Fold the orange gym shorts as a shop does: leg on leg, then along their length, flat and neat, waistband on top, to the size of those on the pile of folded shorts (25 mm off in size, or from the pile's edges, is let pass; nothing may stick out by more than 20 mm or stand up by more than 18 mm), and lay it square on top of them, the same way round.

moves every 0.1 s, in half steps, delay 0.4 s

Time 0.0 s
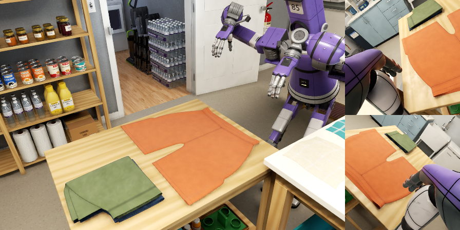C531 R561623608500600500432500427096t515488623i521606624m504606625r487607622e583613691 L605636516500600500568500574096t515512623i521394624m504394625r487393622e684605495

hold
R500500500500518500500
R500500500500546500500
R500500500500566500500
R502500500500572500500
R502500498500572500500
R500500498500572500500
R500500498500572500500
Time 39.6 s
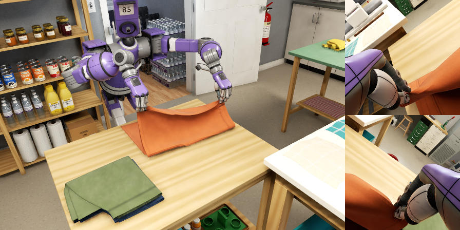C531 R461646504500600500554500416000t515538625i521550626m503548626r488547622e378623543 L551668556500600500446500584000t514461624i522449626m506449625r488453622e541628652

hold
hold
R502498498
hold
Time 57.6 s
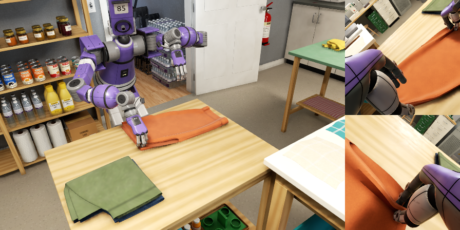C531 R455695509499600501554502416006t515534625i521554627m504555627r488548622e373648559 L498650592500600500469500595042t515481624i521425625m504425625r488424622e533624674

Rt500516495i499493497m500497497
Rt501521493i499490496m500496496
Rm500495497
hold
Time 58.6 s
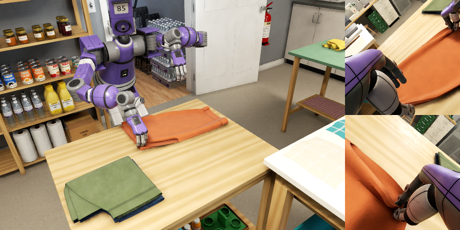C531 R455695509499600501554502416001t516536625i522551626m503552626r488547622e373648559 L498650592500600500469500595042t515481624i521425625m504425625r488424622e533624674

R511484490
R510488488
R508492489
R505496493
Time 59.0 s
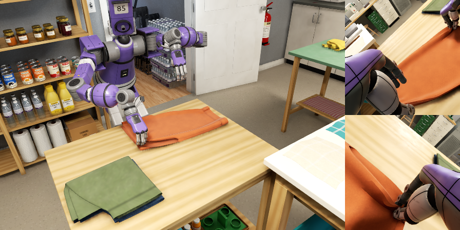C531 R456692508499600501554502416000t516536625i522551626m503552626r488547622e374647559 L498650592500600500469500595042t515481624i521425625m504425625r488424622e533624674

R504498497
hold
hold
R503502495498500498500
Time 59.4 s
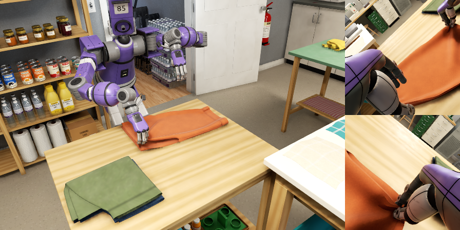C531 R458690506499600502554502416000t516536625i522551626m503552626r488547622e377646559 L498650592500600500469500595042t515481624i521425625m504425625r488424622e533624674

R507504493
R509508493498500498500
R509512493
R507514493
R505514495
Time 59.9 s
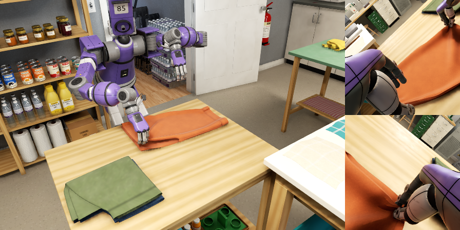C531 R458690505500600501554501416000t516536625i522551626m503552626r488547622e378646559 L498650592500600500469500595042t515481624i521425625m504425625r488424622e533624674

R502508498
R500504500
hold
hold
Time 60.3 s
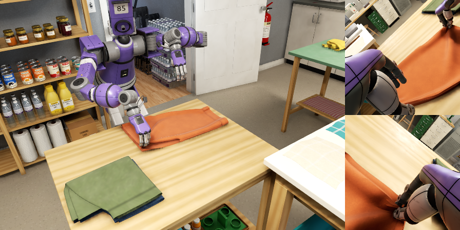C531 R460692504500600500554500416000t516536625i522551626m503552626r488547622e380647559 L498650592500600500469500595042t515481624i521425625m504425625r488424622e533624674

R501500496t500515495i498492497m501497498r499502500
R503500493t499502498i499505500m500508500r499508500
R505498493t499487499i499518501m500517500r498527502
R505498493t499481500i500521501m500521500r500525500
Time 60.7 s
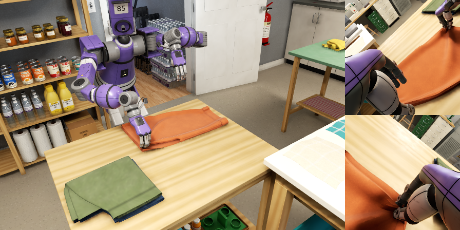C531 R460693504500600500554500416000t516536625i522551626m503552626r488547622e380647559 L498650592500600500469500595042t515481624i521425625m504425625r488424622e533624674

R505498495t499481500i500519499m500516500
R503500495t499491500i500509499r501507498
R503498495
R503498493
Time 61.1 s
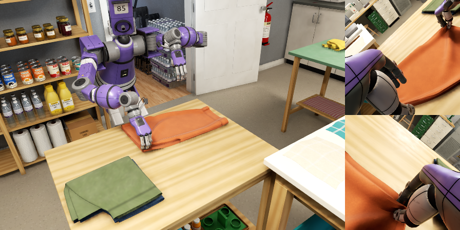C531 R461693502500600500554500416025t516527625i521566627m504567626r486569623e381647559 L498650592500600500469500595042t515481624i521425625m504425625r488424622e533624674

R505498493t500501500
R505500493
R505498493
R503498493
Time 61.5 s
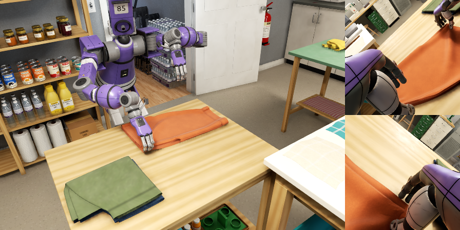C531 R462693501500600500554500416043t515518625i521575626m504575625r487576621e382647559 L498650592500600500469500595042t515481624i521425625m504425625r488424622e533624674

R503490495
R504482497
R502468500e497480496
R501462504
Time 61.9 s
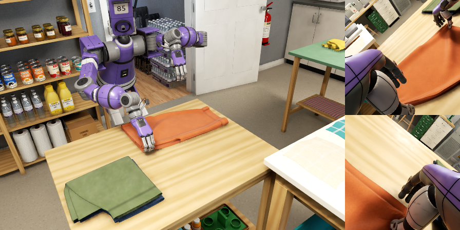C531 R463692500500600500554500416042t515518624i521575626m504575625r487576621e384646559 L498650592500600500469500595042t515481624i521425625m504425625r488424622e533624674

R497460508
R496460517500498500500
R493458521500496500500
R490452528
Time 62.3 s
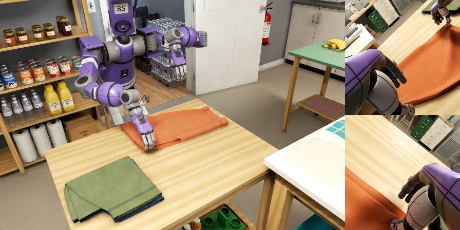C531 R463687500500600500554500416042t515518624i521575626m504575625r487576621e384643559 L498650592500600500469500595042t515481624i521425625m504425625r488424622e533624674

R487448534502496500500
R484444543502494500500
R481442551500492502500
R480446555500492502500e465474497
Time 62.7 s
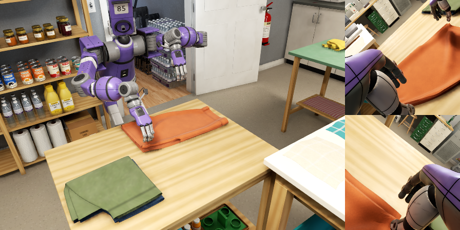C531 R462678504500600499555499417042t515518624i521575626m504575625r487576621e381640558 L498650592500600500469500595042t515481624i521425625m504425625r488424622e533624674

R487466538
R494488515502498500500
hold
hold
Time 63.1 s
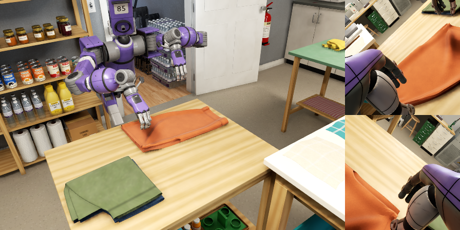C531 R458666514500600499559499419042t515518624i521575626m504575625r487576621e373636557 L498650592500600500469500595042t515481624i521425625m504425625r488424622e533624674

R490480532500496500500
R479460564500490500500
R470450585500488500500 L498500500
R468456587500488500500
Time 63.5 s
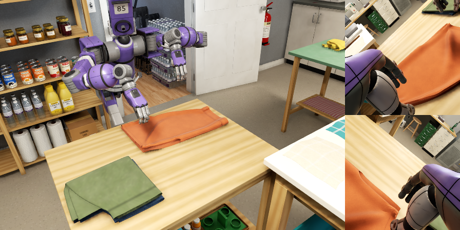C531 R457665516500600500560500420042t515518624i521575626m504575625r487576621e372635557 L498650592500600500469500595042t515481624i521425625m504425625r488424622e533624674

R467462592502488500500
R467468592502488502500e462482505
R468474587502488502500e466484505
R471480581502488502500e475484506
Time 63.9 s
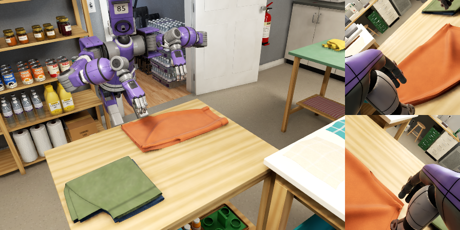C531 R452657531500600499566499425042t515518624i521575626m504575625r487576621e364633558 L498650592500600500469500595042t515481624i521425625m504425625r488424622e533624674

R474486570502490502500
R478488560502492500500
R487496534
R496498513
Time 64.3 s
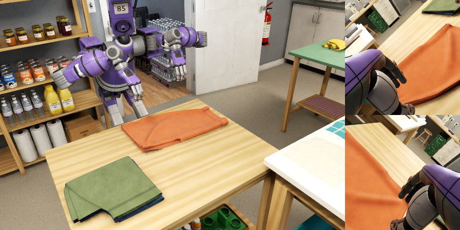C531 R446651549500600499572500430042t515518624i521575626m504575625r487576621e358630559 L498650592500600500469500595042t515481624i521425625m504425625r488424622e533624674

R500500502500500502500
hold
hold
L516504488500498500500t500497500i500503500m500503500r500503500
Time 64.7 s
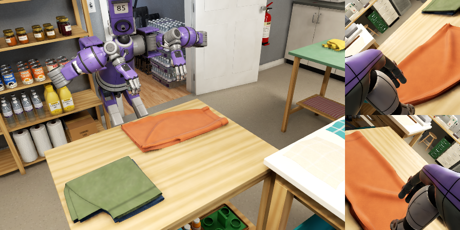C531 R443650557500600500574500433042t515518624i521575626m504576625r487576621e355629559 L498650592500600500469500595042t515481624i521425625m504425625r488424622e533623674

L533508475500496500500t500494500i500505500m500505500r500505500
L547514465500494502500i500505500m500505500r500505500
L555516460500494500500t500495500i500505500m500505500r500505500
L562520455500492500500t500496500i500505500m500505500r500505500
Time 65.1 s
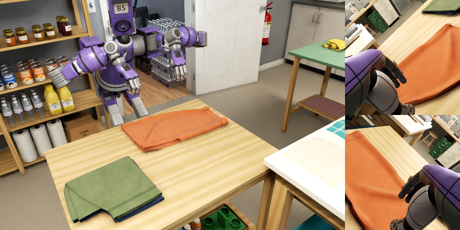C531 R443650557500600500574500433042t515518624i521575626m504576625r487576621e355629559 L499650591500600500469501595041t515481625i521425625m504425625r488425622e533624674

L566524450500492500500t500496500i500505500m500505500r500505500
L571528447500490500500t500496500i500506500m500505500r500505500e494506475
L573530447500490498500t500495500i500506500m500505500r500505500
L575532445498490498500t500495500i500506500m500505500r500505500
